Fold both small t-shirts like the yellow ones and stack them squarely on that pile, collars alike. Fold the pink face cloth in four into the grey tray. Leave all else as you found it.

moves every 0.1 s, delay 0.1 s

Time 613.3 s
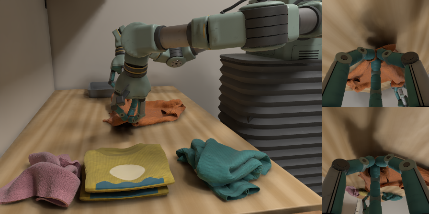C513 R460555547499591458597490476002t500490644i508504643m492504643e519523606 L476556455484591538404494473002t500510644i508496643m492497643e550494403

R500502504
hold
hold
L501498499500500500500
hold
hold
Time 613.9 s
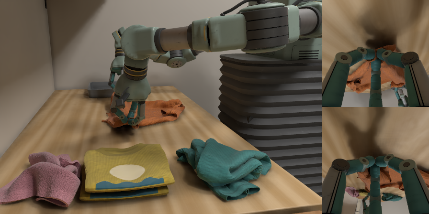C513 R460556548499591458597490476002t500490644i508504643m492504643e519524606 L476557455484591538404494474002t500510644i508496643m492497643e550495403

hold
R500504501501501500500 L500504499499500500500
R498509502502501500500 L499509498498500500500
R497514502 L498513497497500499500
R497514502503500500500 L498513497
R498510501 L499509498
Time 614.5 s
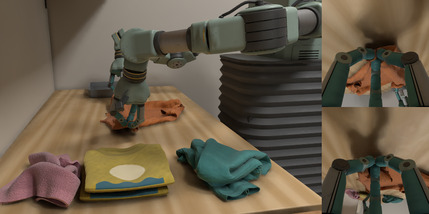C513 R459559548499592460596491475002t500490644i508504643m492504643e519525605 L476559454485592537404494474002t500510644i508496643m492497643e549496404

L500504499499500500500
hold
hold
hold
hold
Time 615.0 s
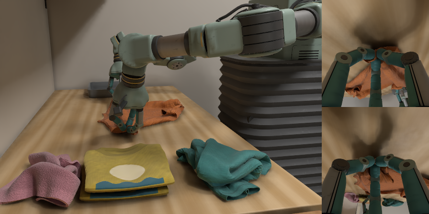C513 R458562548499592461596491475002t500490644i508504643m492504643e519525604 L475562453485592536404495474002t500510644i508496643m492497643e548497405

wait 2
Ri477487482m523487482
Rt500517490i478488484m521488484 Lt500487493m516508490
Ri479488485m520489485 Li484508490
R501498502t500513493i483491489m516491489 L501499499t500490495i488506493m512506493
Rt500502498i495498497m505498497 Lt500499499i497501499m503500499
Rt500492502i507504503m493505503 Lt500508502i508495503m492494503
R501498502t500490503i510506504m490506504 L502498499t500510502i510493503m490493503
Rt500490503i512507504m489507504 Lt500510502i510493503m490493503
R501498500t500495502i506504502m494504502 Lt500504501i505497501m495497502
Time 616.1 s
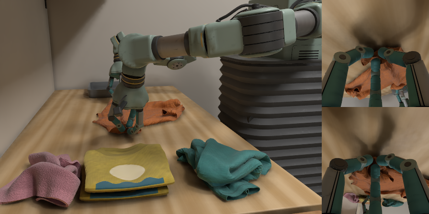C513 R458562549499592462596491475013t500484645i512507645m488507645e519525604 L475562453485592536404495474015t500516646i513493645m487493645e549497405

Rt500499500i502501500m498501500
Rt500498500i501501500m498501500 Lt500502500i502499500m498499500
Ri502501500 Lm498499500
R501498501t500498500m498501500 L501499500
hold
Rt500498500i501501500m498501500 Lt500502500i502499500m498499500
R501499502i501501500 L501498499m499499500
